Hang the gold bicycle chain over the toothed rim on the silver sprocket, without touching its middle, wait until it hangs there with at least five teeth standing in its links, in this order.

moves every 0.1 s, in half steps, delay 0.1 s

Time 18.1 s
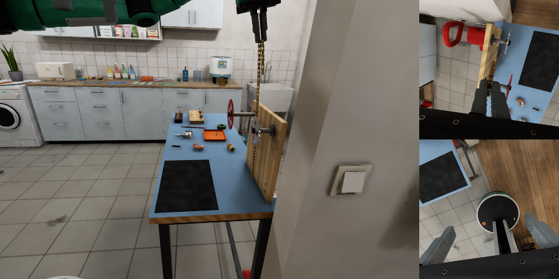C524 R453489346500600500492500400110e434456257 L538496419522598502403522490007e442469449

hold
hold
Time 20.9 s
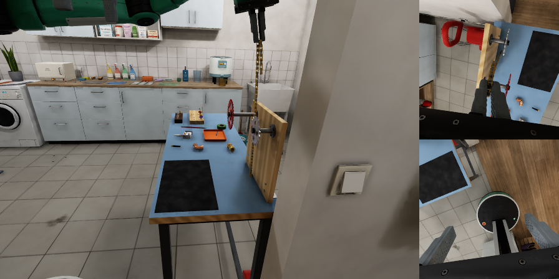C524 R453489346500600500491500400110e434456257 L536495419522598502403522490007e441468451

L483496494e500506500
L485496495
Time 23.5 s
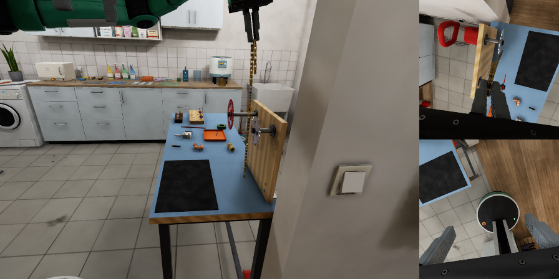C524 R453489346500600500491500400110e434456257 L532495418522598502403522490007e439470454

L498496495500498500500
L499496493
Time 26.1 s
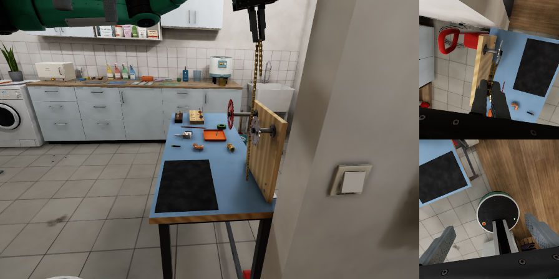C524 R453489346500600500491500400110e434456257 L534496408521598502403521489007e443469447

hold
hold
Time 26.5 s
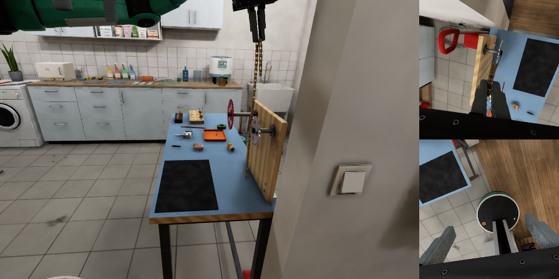C524 R453489346500600500491500400110e434456257 L534496408521598502403521489007e443469447

hold
hold
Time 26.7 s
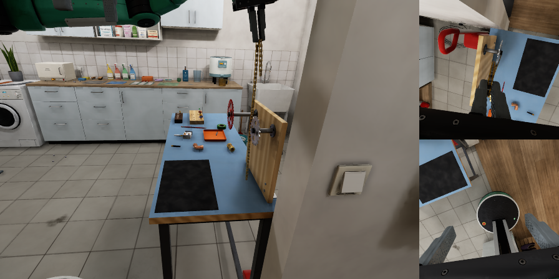C524 R453489346500600500491500400110e434456257 L534496408521598502403521489007e443469447

hold
hold
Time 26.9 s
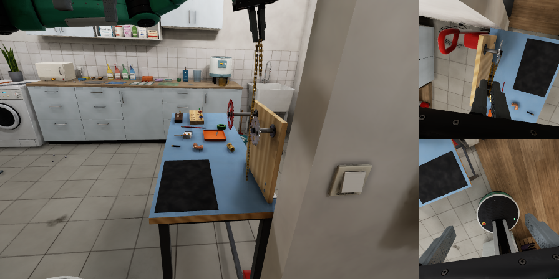C524 R453489346500600500491500400110e434456257 L534496408521598502403521489007e443469447

hold
hold
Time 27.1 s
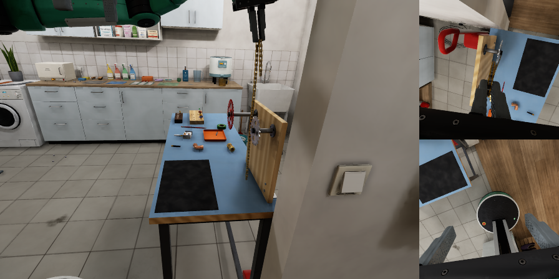C524 R453489346500600500491500400110e434456257 L534496408521598502403521489007e443469447

hold
hold
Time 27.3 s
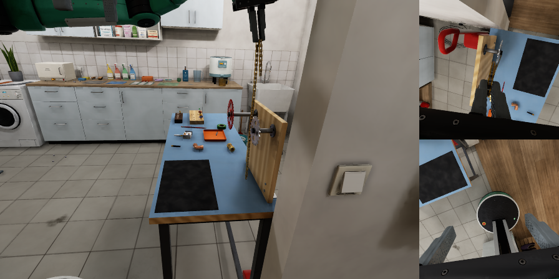C524 R453489346500600500491500400110e434456257 L534496408521598502403521489007e443469447

hold
hold
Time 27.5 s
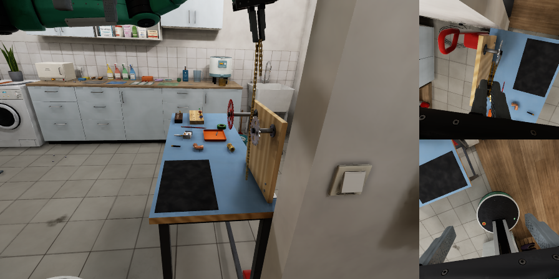C524 R453489346500600500491500400110e434456257 L534496408521598502403521489007e443469447

hold
hold
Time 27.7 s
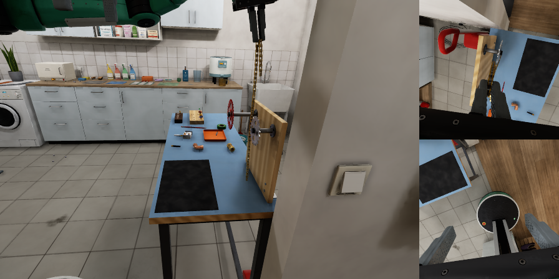C524 R453489346500600500491500400110e434456257 L534496408521598502403521489007e443469447

hold
hold
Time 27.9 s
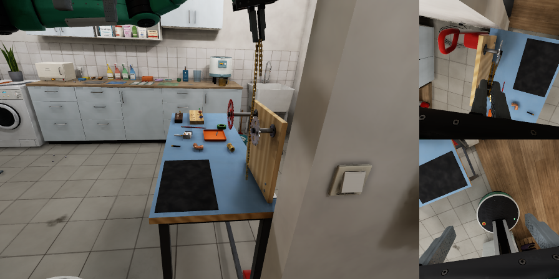C524 R453489346500600500491500400110e434456257 L534496408521598502403521489007e443469447

hold
hold
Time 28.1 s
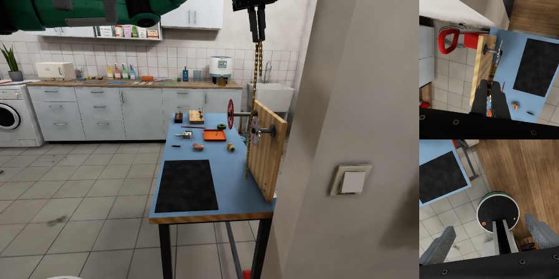C524 R453489346500600500491500400110e434456257 L534496408521598502403521489007e443469447

hold
hold
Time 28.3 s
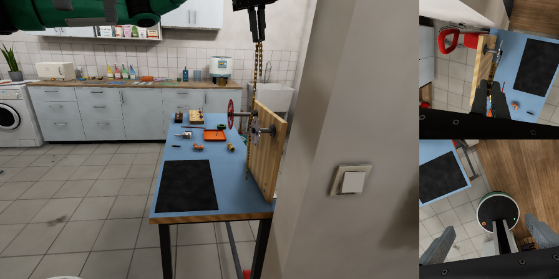C524 R453489346500600500491500400110e434456257 L534496408521598502403521489007e443469447

hold
hold
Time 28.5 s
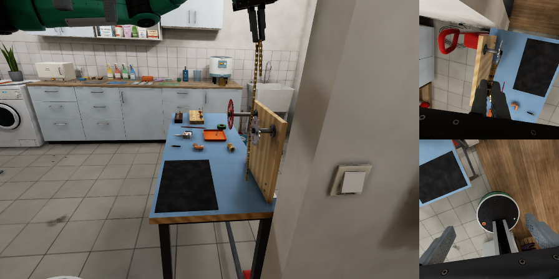C524 R453489346500600500491500400110e434456257 L534496408521598502403521489007e443469447

L496498491
L497500483501500498500
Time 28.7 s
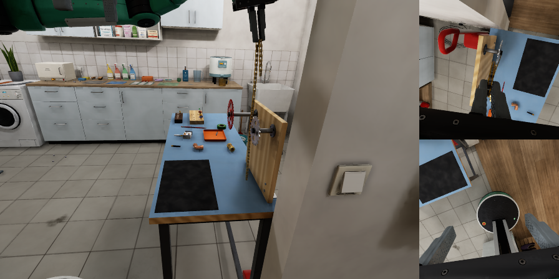C524 R453489346500600500491500400110e434456257 L534496408521598502403521489007e443469447

L501502471
L504502460501500498500
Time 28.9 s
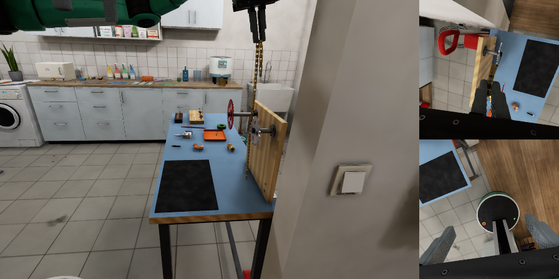C524 R453489346500600500491500400110e434456257 L534496406522598502403522489007e443470446

L507506445e516498454
L507512432501500498500e517498448
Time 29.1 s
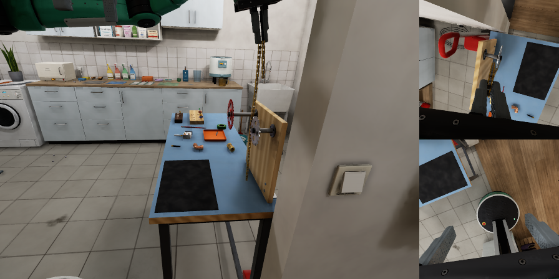C524 R453489346500600500491500400110e434456257 L536497400522598503403522489007e445470442

L510518422500500496500e520500443
L511528414
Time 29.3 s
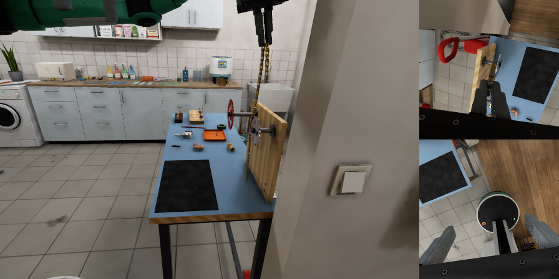C524 R453489346500600500491500400110e434456257 L537500393523597503403523489007e446470437

L512540408500500496500
L513552406501500494500
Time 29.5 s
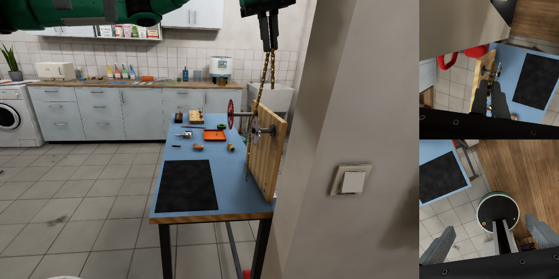C524 R453489346500600500491500400110e434456257 L538502386524597503403524489007e447470434

L513562411
L512570417500500496500
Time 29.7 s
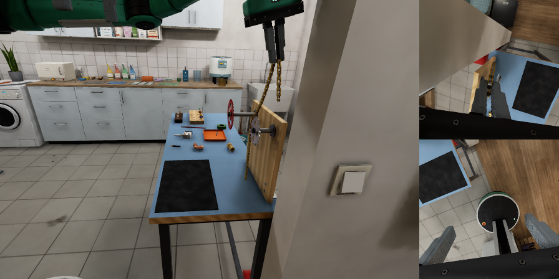C524 R453489345500600500492500400110e434456257 L540509376525597503404526489007e449473427

L510578427500500496500
L510584436501500494500
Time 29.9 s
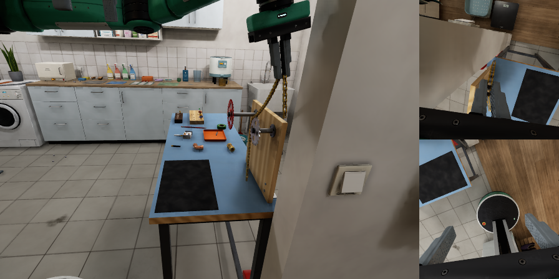C524 R453489345500600500491500400110e434456257 L542517368526596503404526489007e450476420

L506590447
L506596456503502495500e501542445
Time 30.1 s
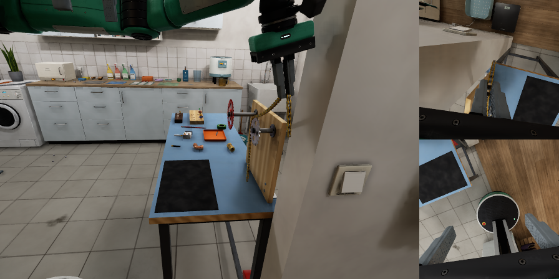C524 R453489345500600500491500400110e434456257 L543529361528596504405528489007e451483411

L504600469504502496500e499540448
L504602479507500495500
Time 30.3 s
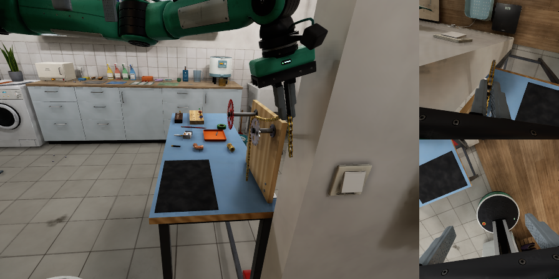C524 R453489345500600500491500400110e434456257 L544539357529595506405530490007e450487407

L500606491507500495500
L500606504510500494500
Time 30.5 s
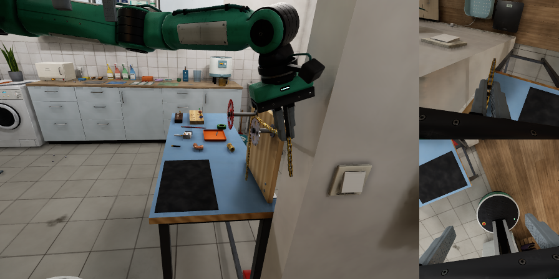C524 R453489345500600500491500400110e434456257 L545548356530595508405531490007e450489405

L497604519514500494500
L495602533519500494500
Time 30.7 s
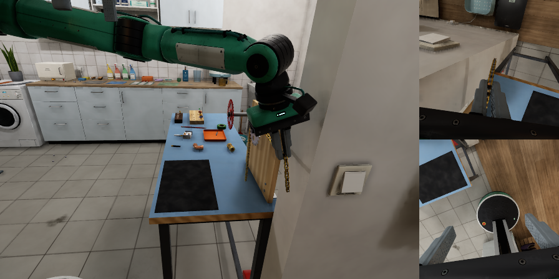C524 R453489345500600500491500400110e434456257 L545559357532594511406533492007e449495403

L493598546521502493500
L491592558523502494500
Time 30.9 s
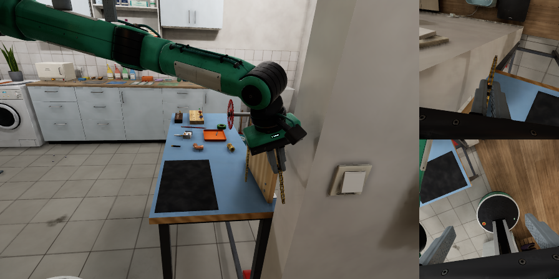C524 R453489345500600500491500400110e434456257 L544570361534592518407535495007e448500401

L489582572528502494500
L489572581533502496500
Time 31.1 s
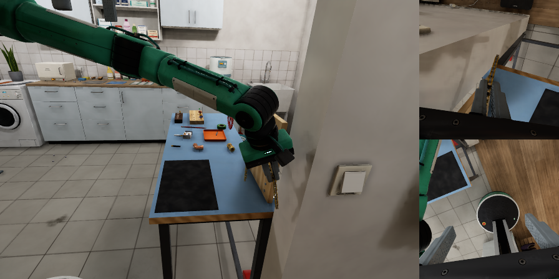C524 R453489345500600500491500400110e434456257 L544580367536590526407537499007e447505401

L487556585535502497500e492530485
L486540578534502499500e492522485
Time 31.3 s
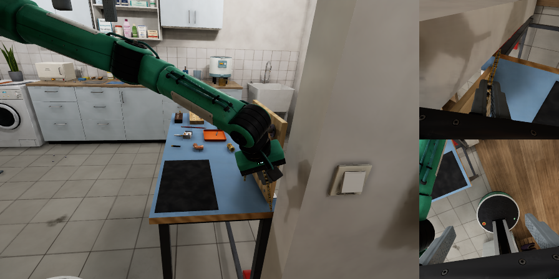C524 R453489345500600500491500400110e434456257 L543587376537585536408538504007e446510401

L489524572530502497500
L489512562528500498500
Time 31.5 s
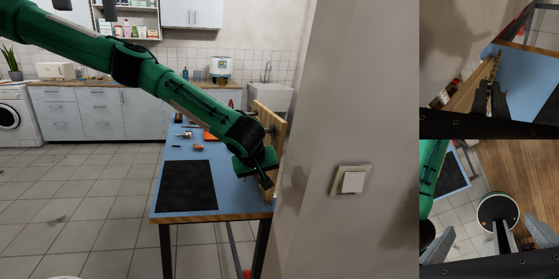C524 R453489345500600500491500400110e434456257 L542591384538580546408538510007e445512401

L490506551521500499500
L490502538516502499500
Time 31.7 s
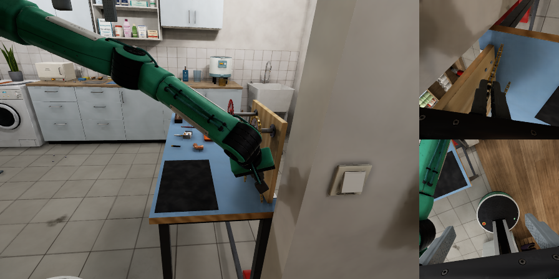C524 R453489345500600500492500400110e434456257 L542593391538575554408537514007e444514402

L492498525512502499500
L493498514
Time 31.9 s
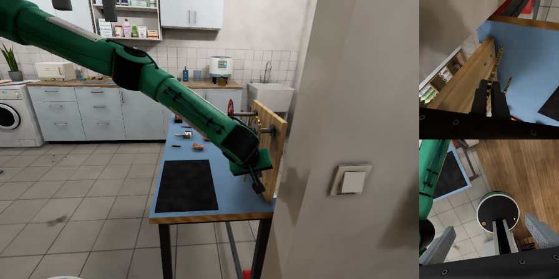C524 R453489345500600500492500400110e434456257 L541593394539572557408537516008e444514403

hold
hold
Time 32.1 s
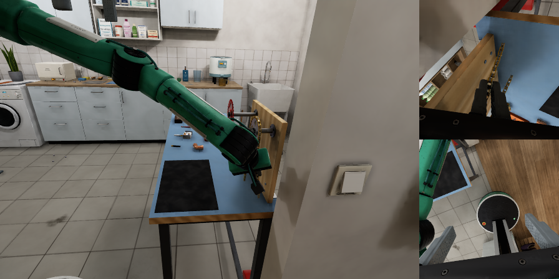C524 R453489345500600500492500400110e434456257 L541593395539572558408536517008e444514404

hold
hold
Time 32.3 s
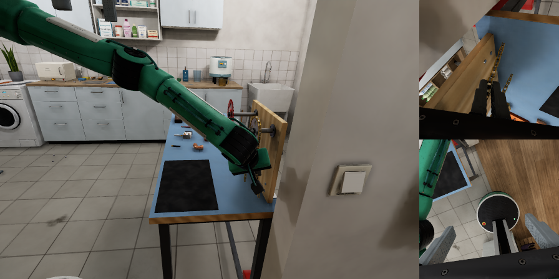C524 R453489345500600500492500400110e434456257 L541593395539572558408536517008e444514404

hold
L496496500500500500527
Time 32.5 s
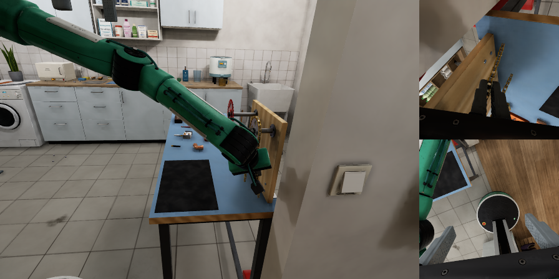C524 R453489345500600500492500400110e434456257 L541593395539572558408536517008e444514404

hold
hold
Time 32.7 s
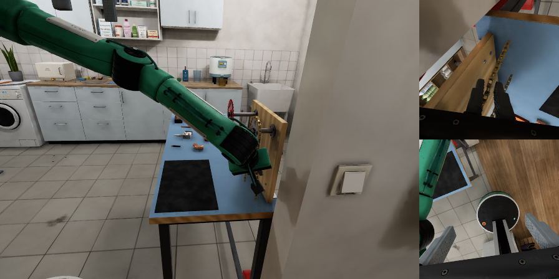C524 R453489345500600500492500400110e434456257 L541593395539572558408536517027e444514404

hold
L492488494
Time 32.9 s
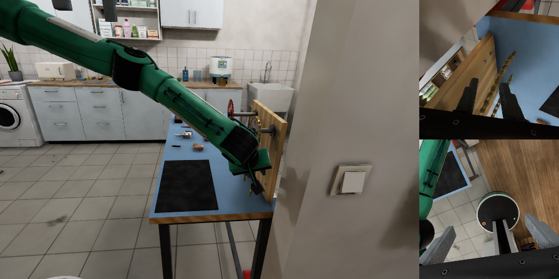C524 R453489345500600500491500400110e434456257 L541593395539572558408536517035e444514404

L484476479
L469460464
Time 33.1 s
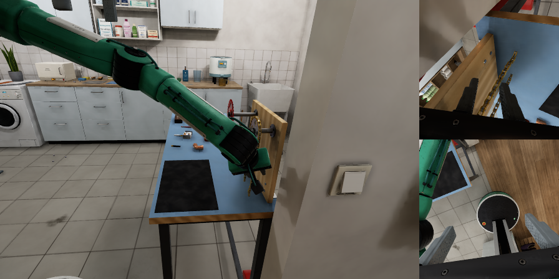C524 R453489345500600500491500400110e434456257 L541592394539572558408536517035e445514404

L448446456
L434430463e513456551
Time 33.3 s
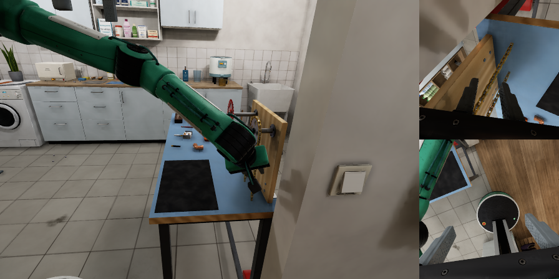C524 R453489345500600500491500400110e434456257 L536586388539572558408536517035e446510410

L427416475
L431404486
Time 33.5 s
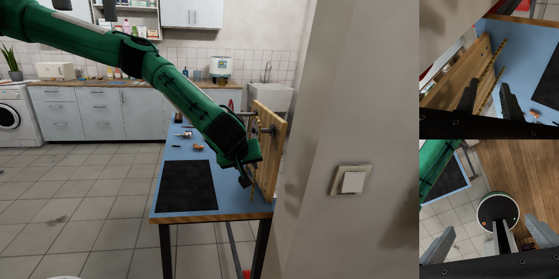C524 R453489345500600500491500400110e434456257 L529578385540572558409537517035e447504417

L439396492
L449390495502498501500
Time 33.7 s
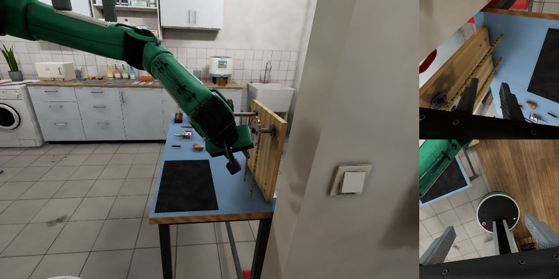C524 R453489345500600500492500400110e434456257 L524570384540572557409537517035e447501421

L456386498e505440531
L463394497
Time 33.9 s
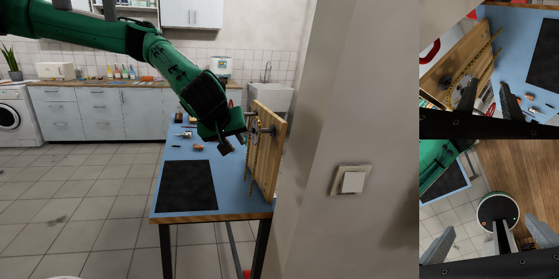C524 R453489345500600500492500400110e434456257 L519559384540571558409537517035e448496426

L471408499
L480436499
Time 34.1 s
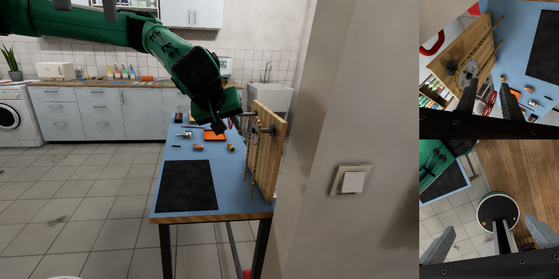C524 R453489345500600500492500400110e434456257 L516548383539571558409537517035e448490430

L489468499
hold
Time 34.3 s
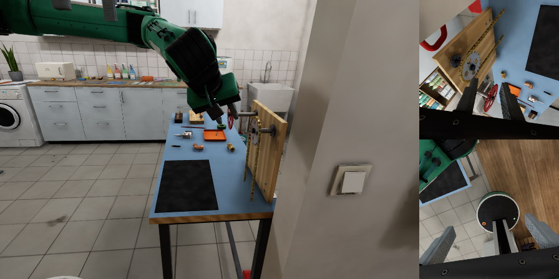C524 R453489345500600500492500400110e434456257 L514543383539572558408536517035e448486431

hold
hold
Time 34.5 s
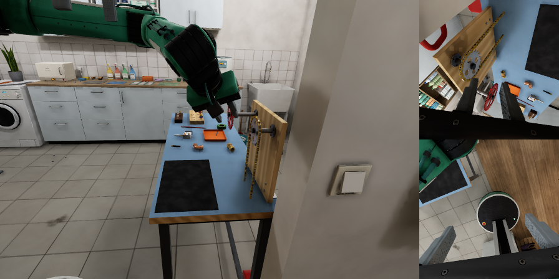C524 R453489345500600500492500400110e434456257 L514542383539572558408536517035e448486431

hold
hold
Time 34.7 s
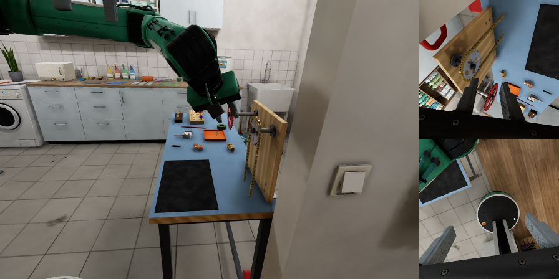C524 R453489345500600500491500400110e434456257 L514542383539572558408536517035e448486431

L496498503
hold
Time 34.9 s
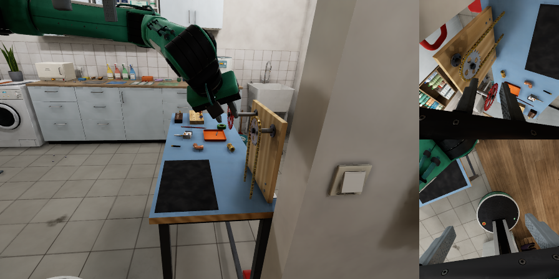C524 R453489345500600500492500400110e434456257 L514542383539572558408536517035e448486431

hold
hold
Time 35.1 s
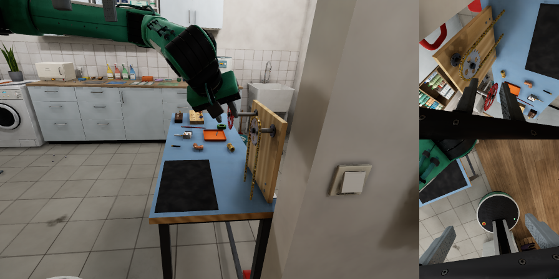C524 R453489345500600500492500400110e434456257 L514542384539572558408536517035e448486432

hold
hold
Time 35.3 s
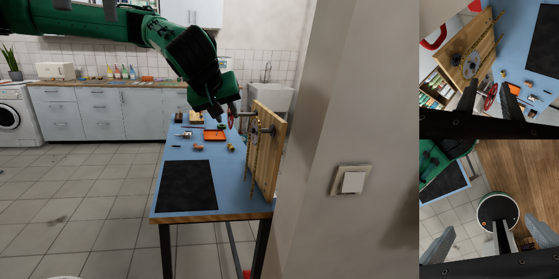C524 R453489345500600500492500400110e434456257 L514542384539572558408536517035e448486432

hold
hold
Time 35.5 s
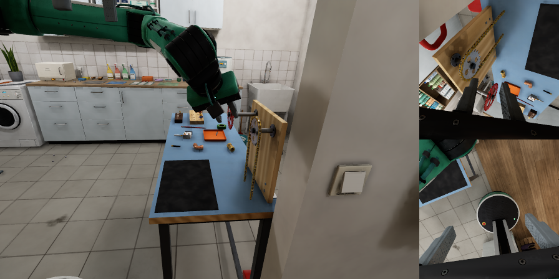C524 R453489345500600500491500400110e434456257 L514542384539572558408536517035e448486432

hold
hold
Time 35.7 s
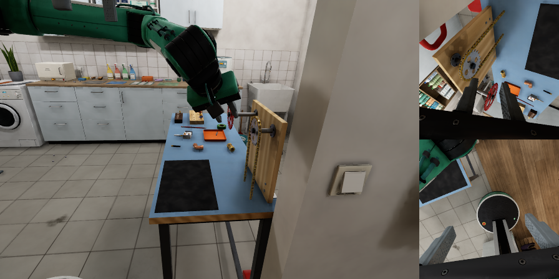C524 R453489345500600500491500400110e434456257 L514542384539572558408536517035e448486432

hold
hold
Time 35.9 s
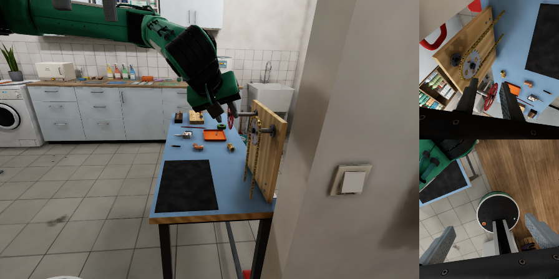C524 R453489345500600500491500400110e434456257 L514542384539572558408536517035e448486432

hold
hold
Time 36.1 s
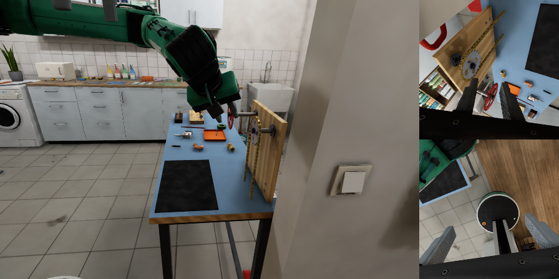C524 R453489345500600500491500400110e434456257 L514542384539572558408536517035e448486432

hold
hold
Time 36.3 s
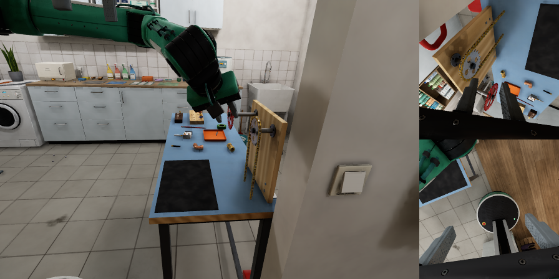C524 R453489345500600500491500400110e434456257 L514542384539572558408536517035e448486432

hold
hold
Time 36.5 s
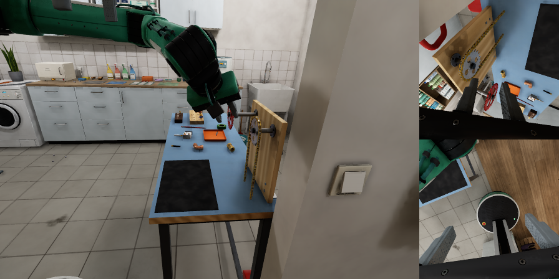C524 R453489345500600500491500400110e434456257 L514542384539572558408536517035e448486432

hold
hold
